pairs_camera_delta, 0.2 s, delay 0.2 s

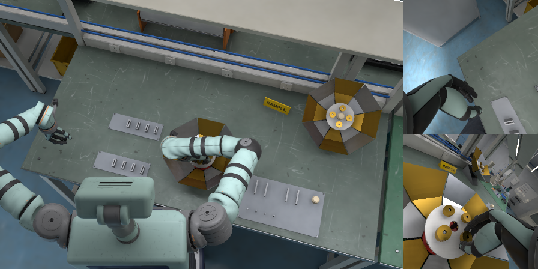R -8 106 1714, 2 41 91, 100 -1 -2, 19, tips 13 23 104, 20 55 105, 5 54 105. L -522 17 1648, 61 34 72, 79 -38 -48, 16, tips 13 -25 105, 20 -54 105, 6 -54 106. Base. Camera 1718, -1 -41 -91

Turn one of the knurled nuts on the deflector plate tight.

R: position x=+0 y=+0 z=+0 rotation rx=+0.2 ry=+7.9 rz=+18.4 grip=-15 thumb thumb_x=+1 thumb_y=+9 thumb_z=-2 index index_x=-1 index_y=-4 index_z=-1 middle middle_x=+0 middle_y=-6 middle_z=-2 | L: position x=+0 y=+0 z=+0 rotation rx=+0.0 ry=-0.1 rz=+0.0 grip=+1 thumb thumb_x=+0 thumb_y=+0 thumb_z=+0 index index_x=+0 index_y=+1 index_z=+0 middle middle_x=+0 middle_y=+0 middle_z=+0
